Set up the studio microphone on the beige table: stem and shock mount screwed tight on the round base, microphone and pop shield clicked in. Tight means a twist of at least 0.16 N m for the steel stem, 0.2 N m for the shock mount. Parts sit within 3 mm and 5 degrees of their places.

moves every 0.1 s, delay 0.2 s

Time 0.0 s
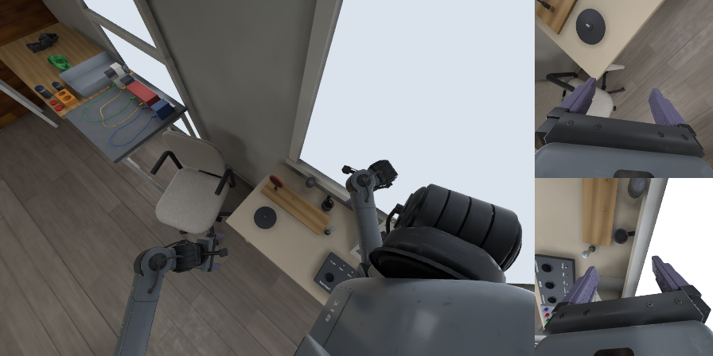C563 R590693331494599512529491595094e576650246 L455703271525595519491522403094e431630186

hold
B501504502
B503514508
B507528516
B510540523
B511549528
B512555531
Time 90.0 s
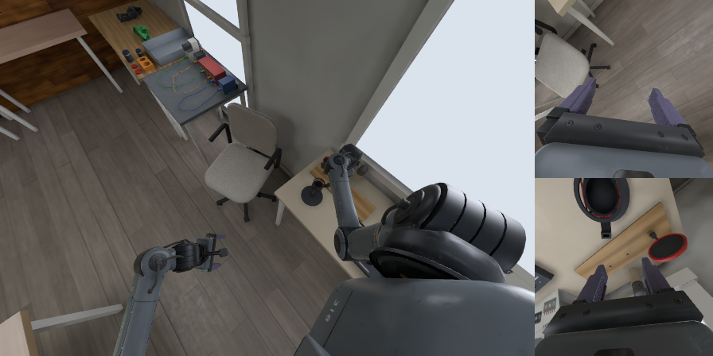C563 R592714363516598512473493596062e565654273 L454704274525595519490522403094e429631189

R550504518503485488496
R546506517503486489500
R541509516502488489500
R529514512501492493500
R516515508501497497500
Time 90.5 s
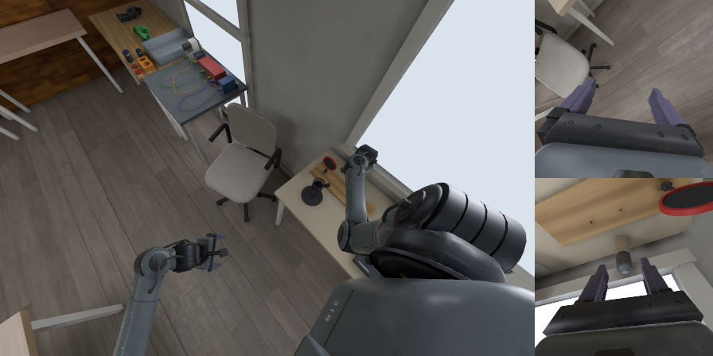C563 R619716372531592525445497584058e568653277 L454704274525595519490522403094e429631189

R505510504
R501504501
hold
hold
R504508503500499500500
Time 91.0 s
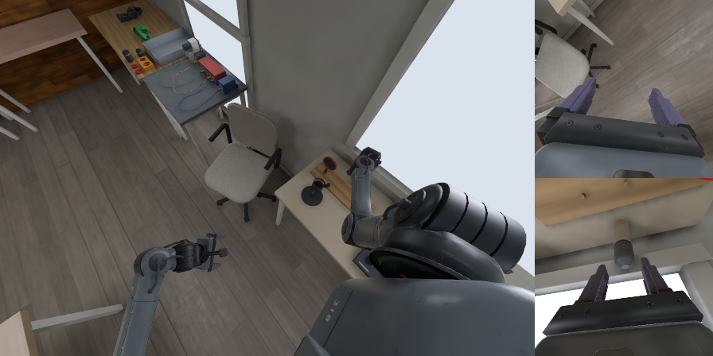C563 R627722376536589528439500579058e572652281 L454704274525595519490522403094e429631189

R508517506
R509520508
R508521508501500500497
R508520507
R507517505
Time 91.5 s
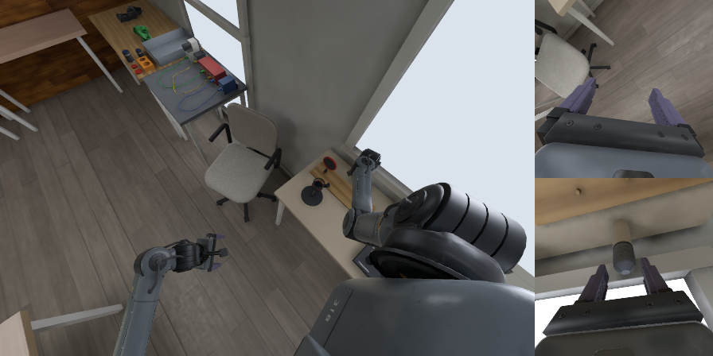C563 R630728378536589528439500579058e573651286 L454704274525595519490522403094e429631189

R504509502
R501503501
hold
R500500500500500500476
hold
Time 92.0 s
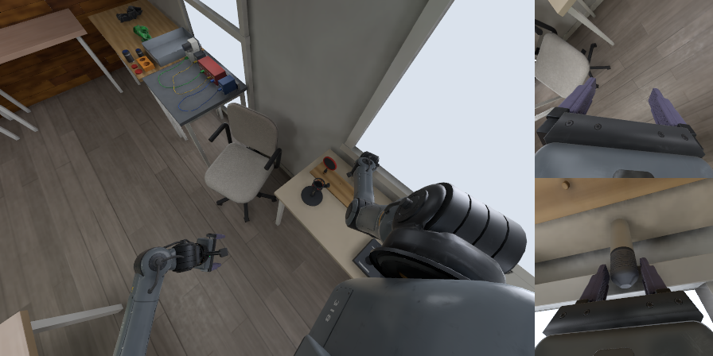C563 R633735381536589528439499579055e576649292 L454704274525595519490522403094e429631189

hold
hold
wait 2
R498489498
R495477496
R490467495500499499500
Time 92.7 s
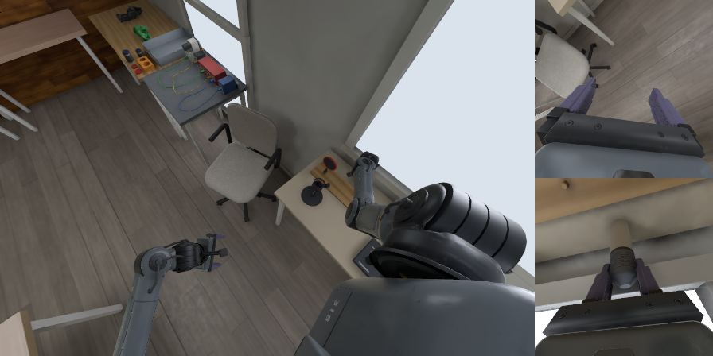C563 R633735381536589529439499579042e576649292 L454704274525595519489522403094e429631189

R483461493500498499500
R474460490500496500500
R468462488500495500500
R466464488500494500500
R465464488500494500500
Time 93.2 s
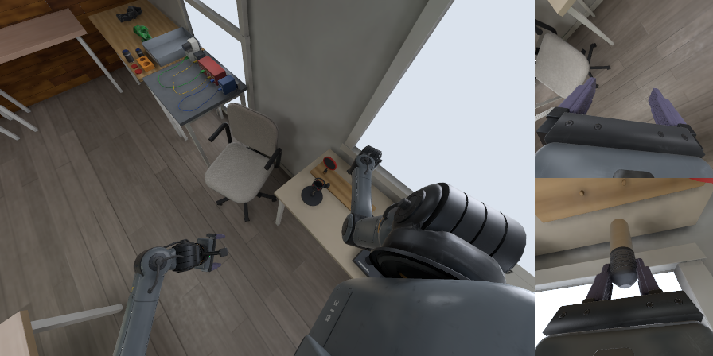C563 R625718377535589529436500577042e571653279 L454704274525595518489522403094e429631189

R465464488500495500500
R465464487500495500500
R464464487500494500500
R463466487500494500500
R461468487500494500500
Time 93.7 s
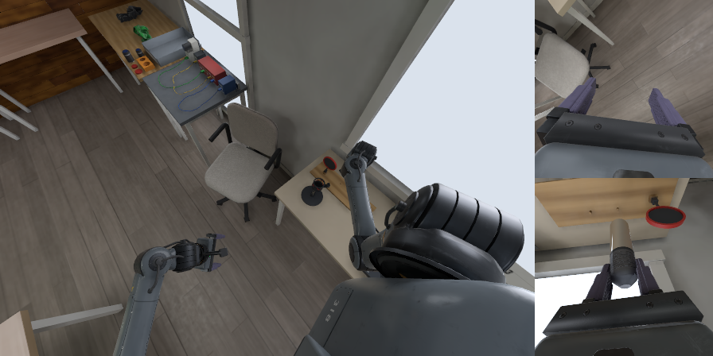C563 R605698369531589532428500570042e576653265 L454704274525595518489522403094e429631189

R459471486500494500500
R456478484500494500500
R454487482500493500500
R456500482500494500500
R460510484500495500500
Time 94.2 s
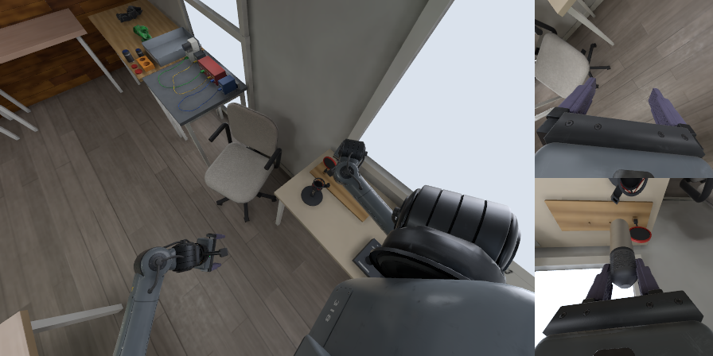C563 R583682361528589536421500561042e605643267 L454704274525595518489522403094e429631189

R474516490
R488517495
R495511498500499500500
hold
hold
